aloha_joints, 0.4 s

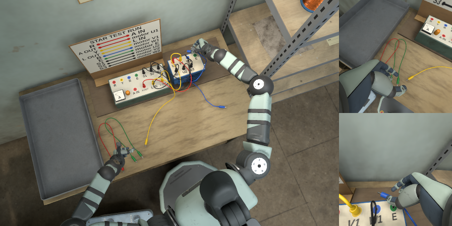R joints 105 48 49 67 31 3 -2, 674 -401 1001, 34 41 -85, 65 -76 -11, 6, tips 13 26 104, 13 52 105, 5 36 62, -8 34 55. L joints 130 49 38 128 37 2 43, 428 150 1012, -7 -75 -66, -56 -52 65, 18, tips 13 -18 104, 12 -61 106, 5 -36 62, -8 -34 55. Torso joints 815. Base. Camera 210 71 2268, 20 -13 -97, -58 -82 0
[2.261, 0.851, 0.657, 2.232, 0.648, 0.043, 0.743, 0.22, 0.013, -0.018, 0.104, 0.012, -0.061, 0.106, 0.005, -0.036, 0.062, -0.008, -0.034, 0.055, 1.837, 0.829, 0.854, 1.169, 0.539, 0.059, -0.040, 0.08, 0.013, 0.026, 0.104, 0.013, 0.052, 0.105, 0.005, 0.036, 0.062, -0.008, 0.034, 0.055, 0.815, 0.000, 0.000, 0.000]

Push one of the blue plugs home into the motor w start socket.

[2.263, 0.852, 0.657, 2.235, 0.648, 0.045, 0.743, 0.22, 0.013, -0.018, 0.104, 0.012, -0.061, 0.106, 0.005, -0.036, 0.063, -0.008, -0.034, 0.055, 1.760, 0.774, 0.881, 1.020, 0.552, -0.082, 0.021, 0.12, 0.012, 0.023, 0.104, 0.013, 0.056, 0.105, 0.005, 0.036, 0.063, -0.008, 0.034, 0.056, 0.815, 0.000, 0.000, 0.001]
